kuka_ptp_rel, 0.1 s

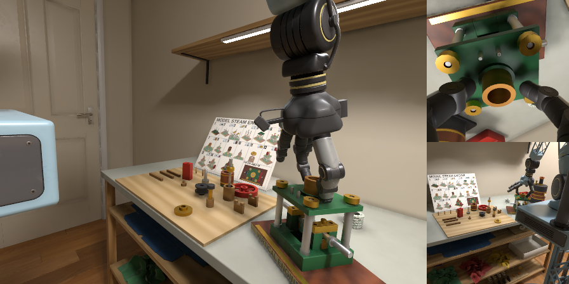R joints 33 24 10 129 -15 12 -52, 569 -232 968, 24 -10 -97, 74 67 12, 54, tips 0 -40 176, 30 124 157, 0 38 178, -30 124 157. Torso joints 547. Camera 132 -349 1096, 73 66 -15, 68 -74 5

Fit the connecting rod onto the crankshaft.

PTP_REL {A1 0.91, A2 -1.16, A3 1.03, A4 -0.17, A5 0.52, A6 1.39, A7 -0.52}
GRIP(44.3)
SET_thumb({thumb_x 0.0, thumb_y 3.0, thumb_z 0.0})
SET_middle({middle_x 0.0, middle_y -3.0, middle_z 0.0})
